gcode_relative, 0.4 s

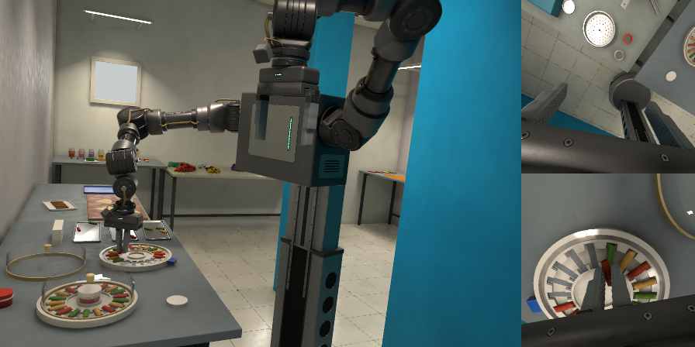R 470 -300 55, 0 0 -100, 67 -74 0, 10. L 489 404 486, 0 0 -100, 0 -100 0, 110. Base. Camera 1010 930 509, -67 -74 -13, -75 66 9

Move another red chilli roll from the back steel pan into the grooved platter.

T1 G91 G1 X-1.1 Y23.2 Z-6.5 A-0.2 B0.0 C-2.2 S9.8
